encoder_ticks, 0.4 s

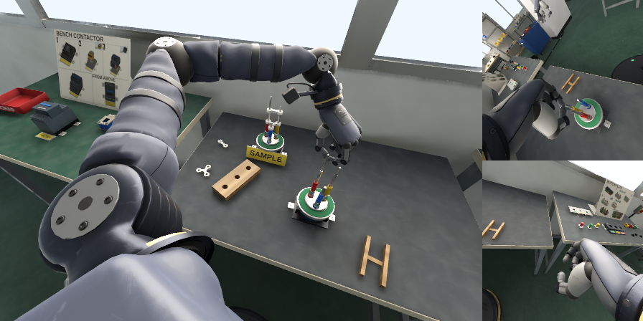R joints 26 132 -48 131 135 -19 -6, 360 -400 241, 0 26 -97, 100 0 0, 11, tips 17 28 106, 18 66 108, 6 43 74, -10 40 66, -21 39 59. L joints 102 55 -101 97 128 -66 -59, 498 189 229, 0 0 -100, 6 100 0, 0, tips 18 -37 106, 19 -53 108, 7 -45 63, -10 -43 56, -22 -42 51. Torso joints 674. Base. Head 50 47. Camera 102 61 605, 44 52 -73, 76 -65 0
2342,3548,1506,3534,3583,1827,1979,11,17,28,106,18,66,108,6,43,74,-10,40,66,-21,39,59,3208,2672,898,3153,3503,1296,1374,0,18,-37,106,19,-53,108,7,-45,63,-10,-43,56,-22,-42,51,674,0,0,2048,2612,2581

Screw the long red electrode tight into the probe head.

2342,3549,1505,3535,3583,1828,1979,11,17,29,106,18,66,108,6,43,74,-10,40,65,-21,39,59,3163,2497,939,2953,3553,939,884,0,20,-53,96,23,-37,97,7,-45,63,-10,-42,56,-21,-41,52,674,0,0,2048,2612,2581
